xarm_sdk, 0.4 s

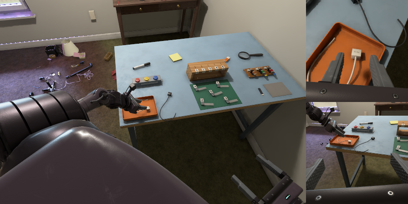R 415 -76 269, 24 94 -23, 97 -25 -2, 110. L 440 453 84, 67 -13 -73, -19 -98 0, 42. Camera 107 52 818, 43 41 -81, 69 -72 0
right.set_servo_cartesian([414.8, -75.8, 269.5, -174.9, -76.5, 70.7])
right.set_gripper_position(850)
left.set_servo_cartesian([439.5, 453.2, 84.3, -179.8, -42.8, -11.3])
left.set_gripper_position(326)

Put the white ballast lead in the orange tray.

right.set_servo_cartesian([414.3, -75.9, 269.6, -175.1, -76.6, 70.9])
left.set_servo_cartesian([396.1, 461.3, 135.9, -180.1, -43.1, -11.6])
left.set_gripper_position(850)
